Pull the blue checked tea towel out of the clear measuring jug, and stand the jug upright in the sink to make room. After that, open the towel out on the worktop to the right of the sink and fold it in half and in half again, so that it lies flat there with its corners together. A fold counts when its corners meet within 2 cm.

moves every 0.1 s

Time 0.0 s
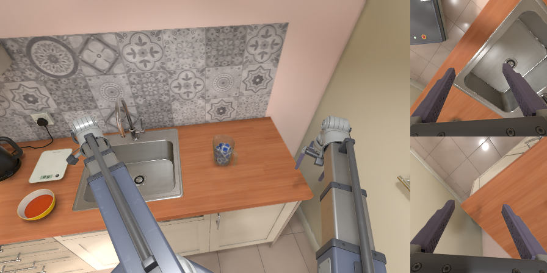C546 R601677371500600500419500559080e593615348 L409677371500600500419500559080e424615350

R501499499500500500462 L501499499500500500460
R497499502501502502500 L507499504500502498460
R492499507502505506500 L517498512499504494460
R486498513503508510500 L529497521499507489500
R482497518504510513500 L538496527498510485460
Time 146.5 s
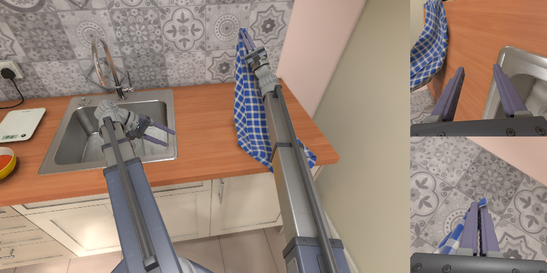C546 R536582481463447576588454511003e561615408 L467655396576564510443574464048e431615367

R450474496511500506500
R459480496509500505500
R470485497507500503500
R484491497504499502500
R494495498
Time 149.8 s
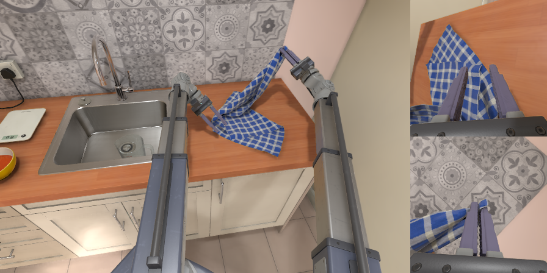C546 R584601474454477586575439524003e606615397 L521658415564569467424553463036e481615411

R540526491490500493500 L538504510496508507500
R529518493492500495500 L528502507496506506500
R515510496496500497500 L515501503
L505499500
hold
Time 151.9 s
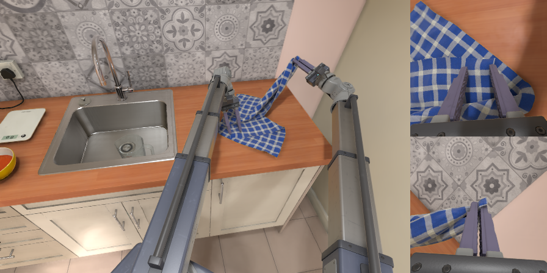C546 R597609472452491587570436532003e617615394 L534670421523588459404514478036e514615423

L501508499505503514500
L500505499504502510500
L500502499503501506500
hold
L500499500501500500490
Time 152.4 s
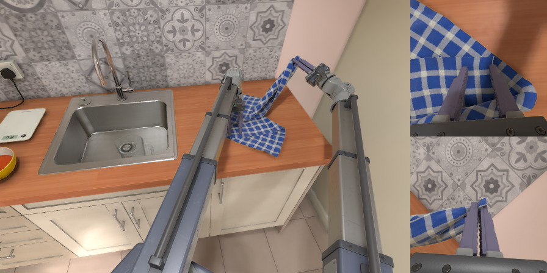C546 R597609472452491587570436531003e617615394 L534673422507593463402500481035e523615420

L500499500500500499490
L500499499500500500490
hold
L501499499500500499490
L501499499500499499490
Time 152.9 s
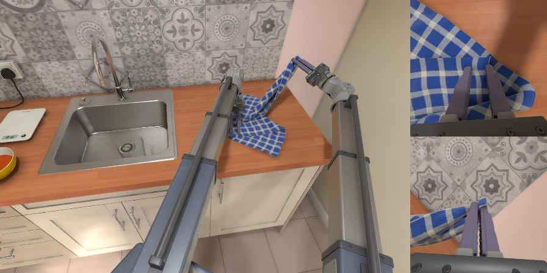C546 R597609472452491587570436531003e617615394 L534673422506593463402500482019e523615420

L500499500501499499490
L501499500501500500491
R500499499 L501499499500500500495
L501499499500500499495
hold
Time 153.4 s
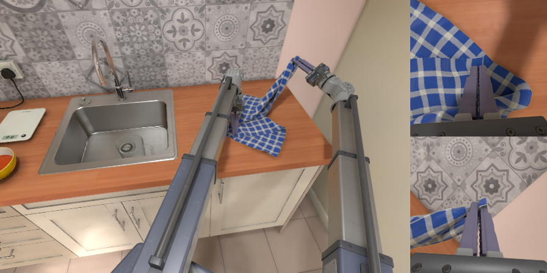C546 R597609472452491587570436531003e617615394 L534673422507593463402500481002e523615420

hold
hold
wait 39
R496492501502499502500 L501497498499501496500
R491485504505499504500 L500494497498502491500
R485477506508499505500 L499491495497502485500
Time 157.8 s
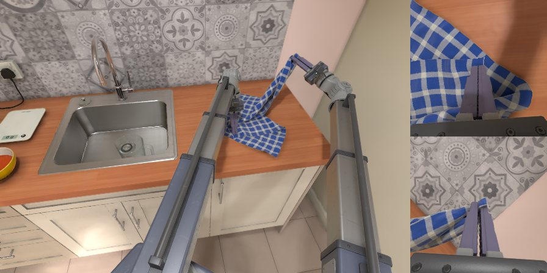C546 R594606473452486587572437530003e616615395 L534672421513591461402507483000e520615420

R482472507511499506500 L498489493497503482500
R480469507512499507500 L498487492498503481500
R480468508512500507500 L498487493499503482500
R481468508513502506500 L498490495500502488500
R481470507513503505500
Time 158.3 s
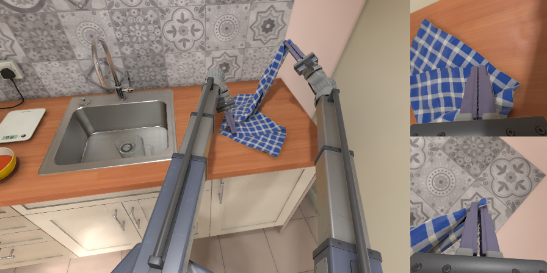C546 R584592478455463581579440516003e606615402 L533667418535584458407533487000e507615419

R488479504509502503500
hold
hold
hold
hold
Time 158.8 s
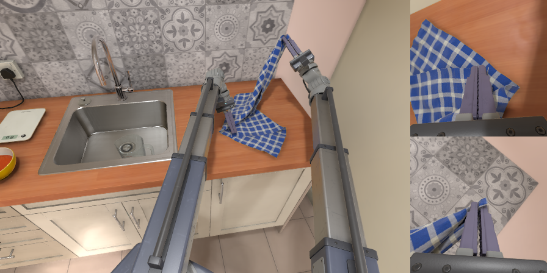C546 R582588479457458580580441512003e602615405 L533667418535584458407533487000e506615419

hold
R501498498
hold
hold
hold
L500498499500500500540
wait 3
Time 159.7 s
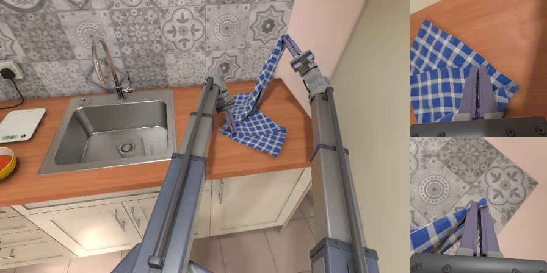C546 R583589479457458580580441512003e602615404 L533667418535584458407533487002e506615419

hold
hold
hold
hold
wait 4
L501499498
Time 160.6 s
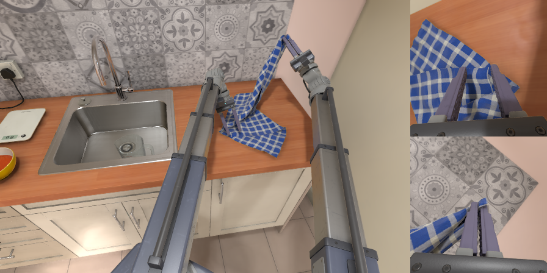C546 R583589479457458580580441512003e602615404 L533667418535584458407533487040e506615419

hold
hold
hold
L501499499500499501500
L501499500499499501500
hold
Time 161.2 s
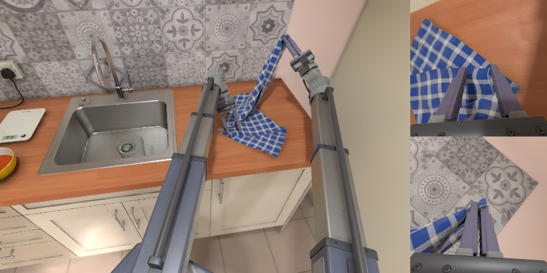C546 R583589479457458580580441512003e602615404 L533667418535584458406532486040e507615419

hold
hold
L502501501500497504500
L505503504499495508500
R501498498 L508505507499493511500
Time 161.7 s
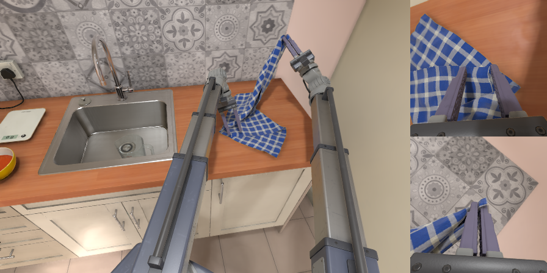C546 R583588479457458580580441512003e603615404 L534668419533585459406528483040e509615420

L508506508499492514500
L506508506502494516500
L504509503504498516500
L501507501505500513500
L500505499505501509500
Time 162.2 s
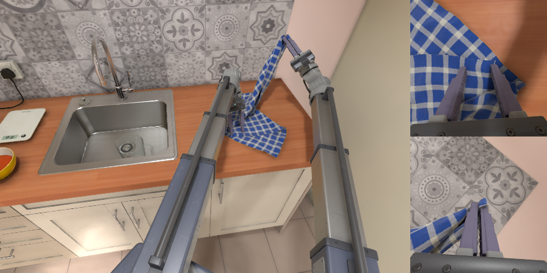C546 R583589478457458580580441512003e603615404 L537673422513592463403503475040e522615421

L500502499504500505500
L500501499502500502490
L500501499500500500490
L500501500500500499490
hold
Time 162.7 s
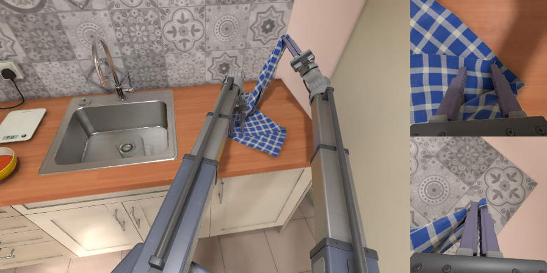C546 R583588479457458580580441512003e603615405 L537673423508594466403499476039e525615420

hold
L501501500501500500490
L501501500501500500490
L501501500500500499490
R500500501 L500501500500500499490
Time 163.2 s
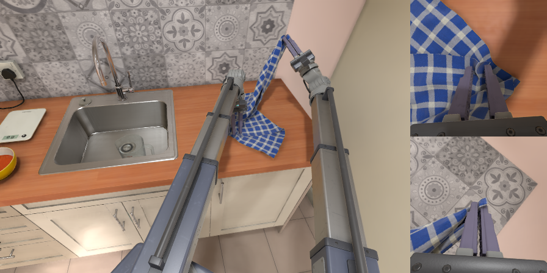C546 R583588479457458580580441512003e603615405 L537673423508594466403499475017e525615420

R500500501 L500501500500500499491
L501501500501500500493
L502501500501500499495
L502501500501500499495
hold
